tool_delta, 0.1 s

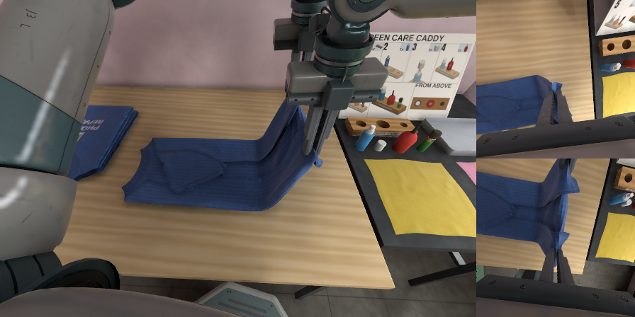R 149 300 280, 7 100 -1, 100 -7 -4, 8. L 153 300 479, 8 100 -1, 100 -8 -5, 8. Base. Head 15 50. Camera 528, 0 77 64, 100 0 0

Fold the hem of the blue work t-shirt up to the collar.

R500464476498500500498 L500464476498500500498 B500500500
